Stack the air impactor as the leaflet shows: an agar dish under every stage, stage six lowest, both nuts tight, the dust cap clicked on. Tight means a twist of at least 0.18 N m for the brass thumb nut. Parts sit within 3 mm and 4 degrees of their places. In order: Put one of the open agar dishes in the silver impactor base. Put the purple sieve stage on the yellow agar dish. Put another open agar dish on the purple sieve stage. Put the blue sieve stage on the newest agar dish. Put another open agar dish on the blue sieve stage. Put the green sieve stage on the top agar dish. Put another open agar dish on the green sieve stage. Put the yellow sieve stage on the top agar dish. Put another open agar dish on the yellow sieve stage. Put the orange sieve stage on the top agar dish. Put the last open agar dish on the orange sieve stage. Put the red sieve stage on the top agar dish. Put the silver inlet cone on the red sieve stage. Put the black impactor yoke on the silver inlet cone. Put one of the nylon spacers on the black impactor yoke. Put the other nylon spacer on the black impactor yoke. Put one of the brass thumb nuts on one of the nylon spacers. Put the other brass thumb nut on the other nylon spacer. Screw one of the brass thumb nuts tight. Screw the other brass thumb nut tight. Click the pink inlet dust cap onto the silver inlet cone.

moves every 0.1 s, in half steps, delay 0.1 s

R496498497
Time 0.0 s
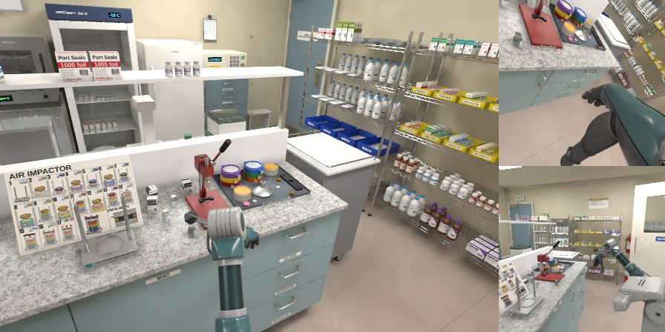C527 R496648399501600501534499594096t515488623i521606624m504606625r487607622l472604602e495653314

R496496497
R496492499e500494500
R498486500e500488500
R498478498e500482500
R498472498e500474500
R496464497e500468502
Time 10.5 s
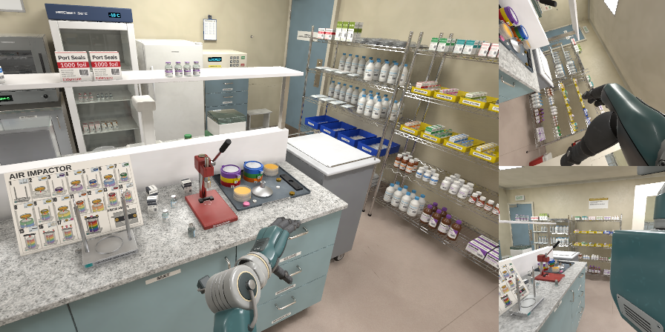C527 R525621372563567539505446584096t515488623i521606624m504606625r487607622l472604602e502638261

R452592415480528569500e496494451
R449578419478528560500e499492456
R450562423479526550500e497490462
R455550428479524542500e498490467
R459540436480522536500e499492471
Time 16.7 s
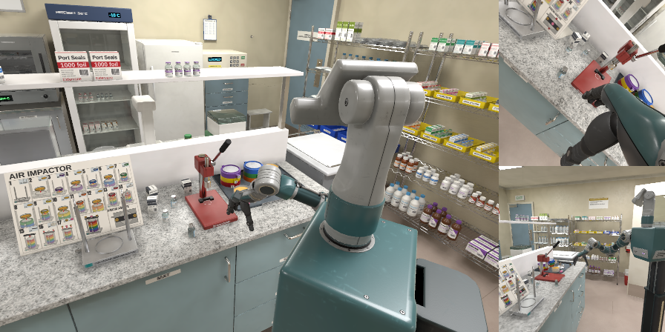C527 R495652450500600500432500574096t515488623i521606624m504606625r487607622l472604602e590635432

B502450554
B502451553
B502453552
B502454550
B502455549
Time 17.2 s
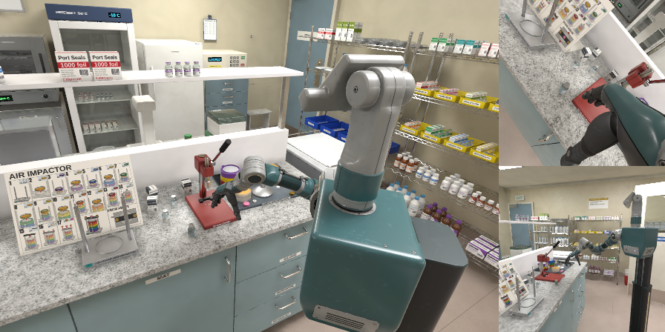C527 R482652461500600500419500559096t515488623i521606624m504606625r487607622l472604602e578635463

B502456548
B502457546
B502459544
B501461543
B501463541
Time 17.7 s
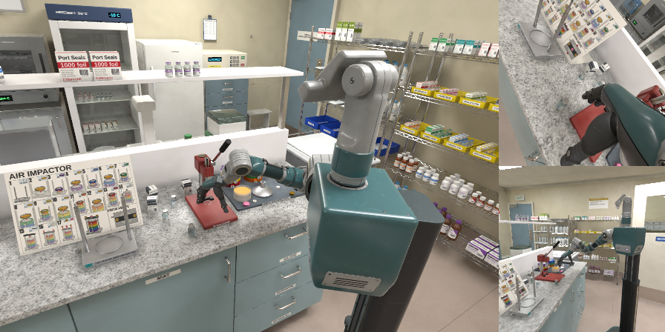C527 R467652470500600500410500543096t515488623i521606624m504606625r487607622l472604602e560635491

B501464539
B502466537
B501468535
B501469533
B501471531
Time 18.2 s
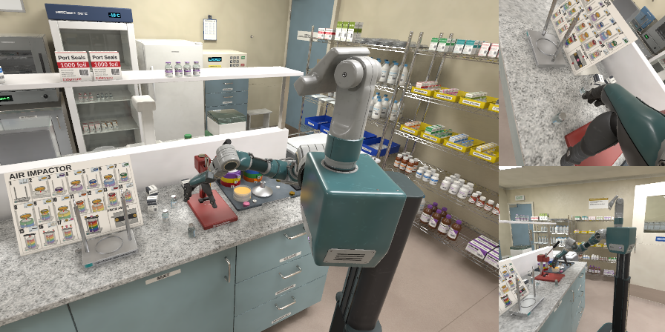C527 R457652473500600500405500531096t515488623i521606624m504606625r487607622l472604602e548635504

B501474529
B500476527
B500478524
B500480522
B501482519
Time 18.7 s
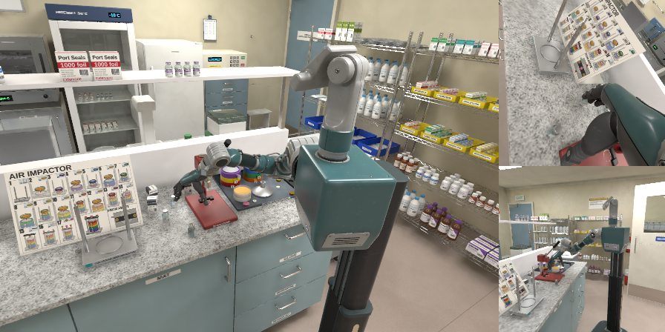C527 R448652475500600500402500521096t515488623i521606624m504606625r487607622l472604602e533635517

B500484517
B500486515
B500489513
B500491510
B500493507
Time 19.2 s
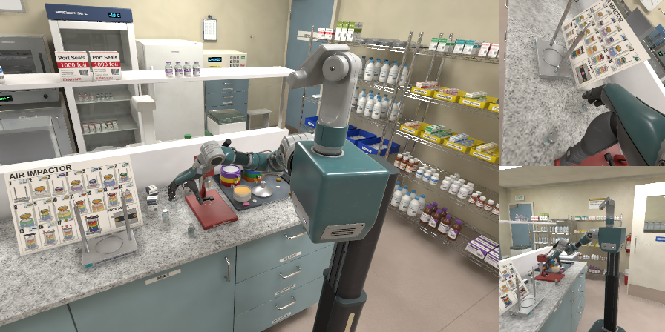C527 R443652476500600500401500516096t515488623i521606624m504606625r487607622l472604602e526635522

B500495505
hold
hold
hold
R496504487
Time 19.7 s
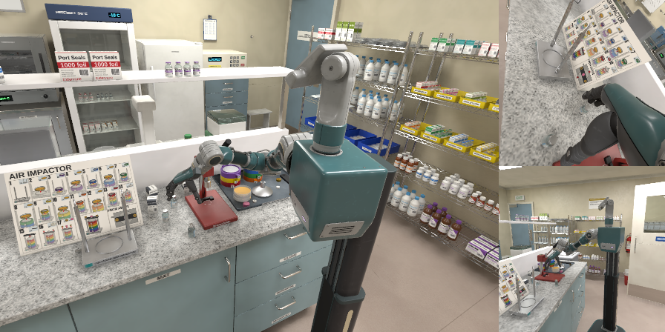C527 R443652476500600500401500515096t515488623i521606624m504606625r487607622l472604602e525635523

R488514473500498500500
R472530451500496500500
R463544430500494500500
R459548403500492500500
R464544382500490500500
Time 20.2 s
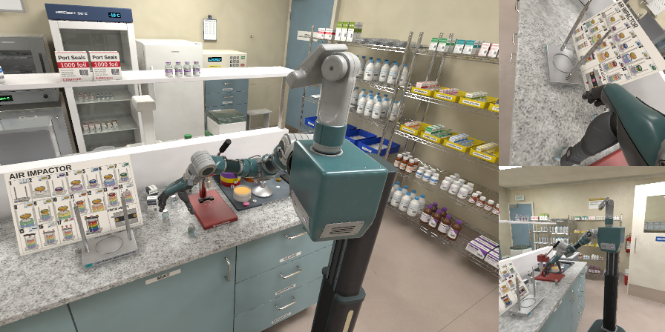C527 R436660464501600500401501512096t515488623i521606624m504606625r487607622l472604602e517639518

R475530368500486503500
R489514363500484503500
R499504361499482501500
R501502366500482500500
R502502378500484500500
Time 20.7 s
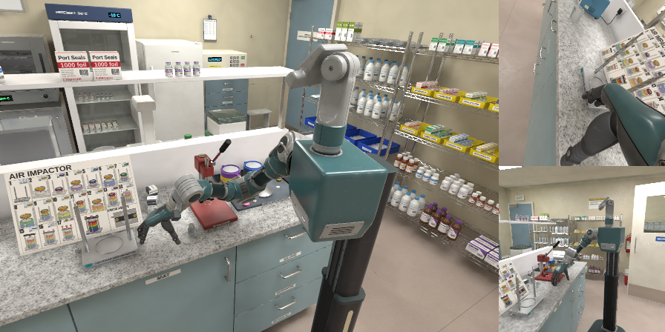C527 R431666429500600500400500498096t515488623i521606624m504606625r487607622l472604602e500651494

R502502393499484501500
R503502414499486501500
R504502435499490501500
R504500455500494500500
R503500472500496500500
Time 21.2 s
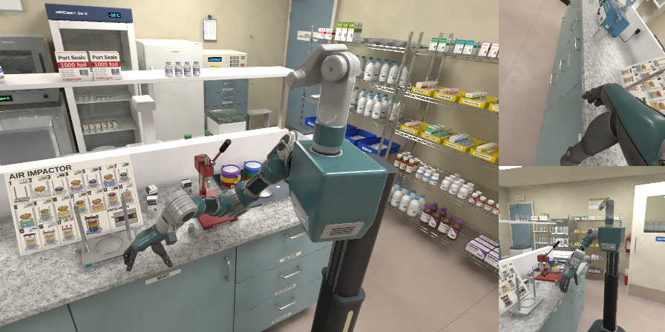C527 R430666406500600500401500486096t515488623i521606624m504606625r487607622l472604602e491655476

R503500486
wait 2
R501498499
hold
R503498497
R503498497
R503498497
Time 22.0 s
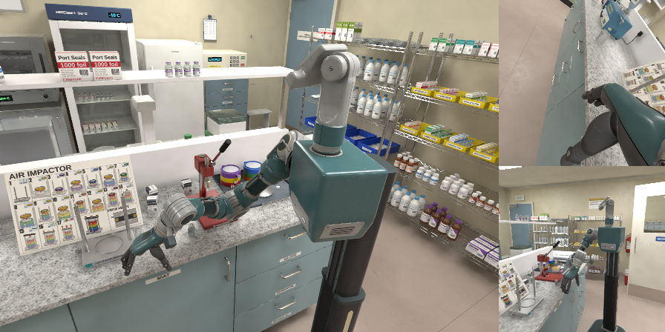C527 R430666403500600500401500485096t515488623i521606624m504606625r487607622l472604602e490655473

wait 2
B501500498
B502502493
B505506485
B508510476
B511512467
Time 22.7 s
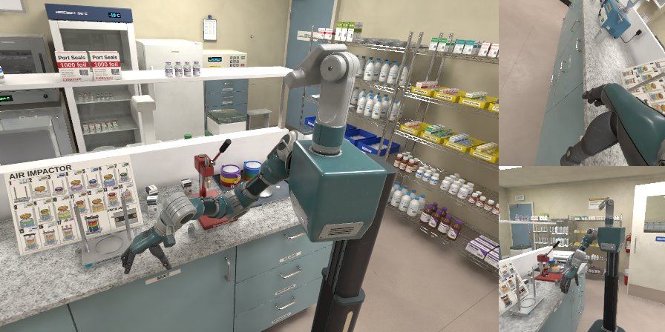C527 R429666406500600500401500488096t515488623i521606624m504606625r487607622l472604602e491655473

B513515460
B516517453
B518520446
B520522439
B522524433
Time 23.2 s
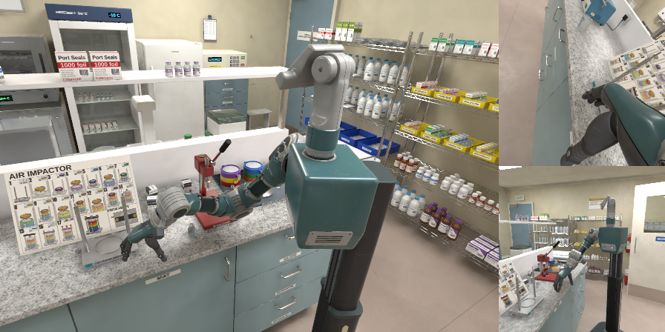C527 R423666416500600500400500503096t515488623i521606624m504606625r487607622l472604602e494655474

B524525429
B526527425
B527528421
B528529418
B529529417
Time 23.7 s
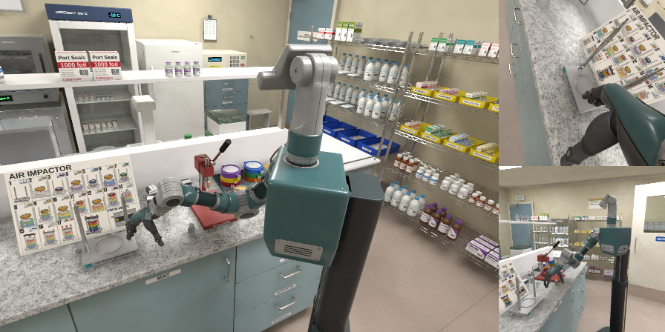C527 R417666437500600500404500529096t515488623i521606624m504606625r487607622l472604602e501655474

B529530416
B529530415
B529529415
B529529417
B527528420
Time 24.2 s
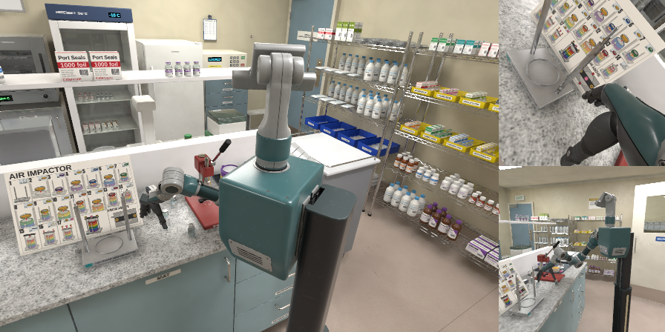C527 R418666466500600500420500560096t515488623i521606624m504606625r487607622l472604602e510655472

B526527423
B525526427
B523525432
B521523437
B519520443
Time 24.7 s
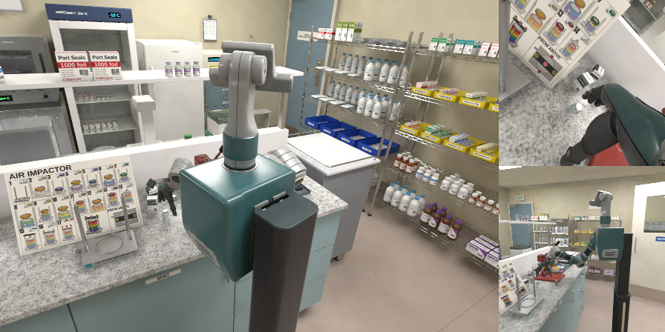C527 R425666486500600500437500578096t515488623i521606624m504606625r487607622l472604602e515655470

B517518450
B514516457
B511513464
B509510472
B506507481
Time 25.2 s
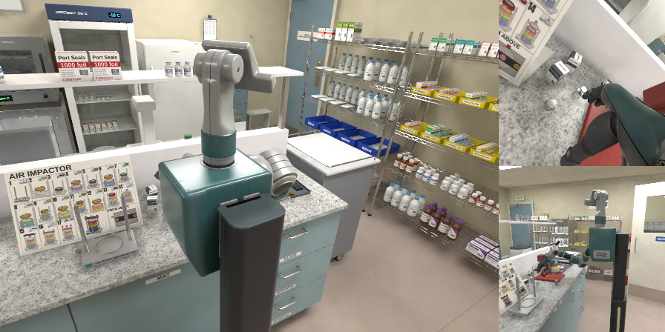C527 R433666499500600500452500588096t515488623i521606624m504606625r487607622l472604602e519655466

B504504489
hold
hold
hold
R513502494500498500500
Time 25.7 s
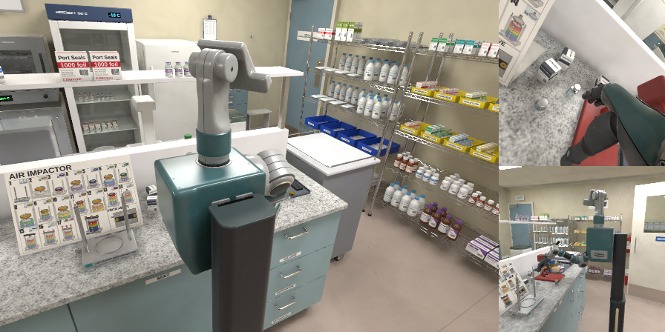C527 R435666501500600500455500589096t515488623i521606624m504606625r487607622l472604602e519655466

R529506490500494500500
R556512483500490500500
R582518480500484500500
R608522485500478500500
R624522495500472500500
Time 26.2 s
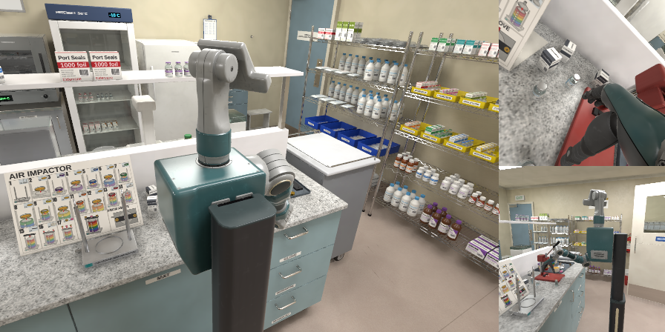C527 R446669499500600500449500586096t515488623i521606624m504606625r487607622l472604602e533655463

R629514517500468500500
R623506542500466500500
R608496570498462501500
R593490590498460501500
R573482609501462502500
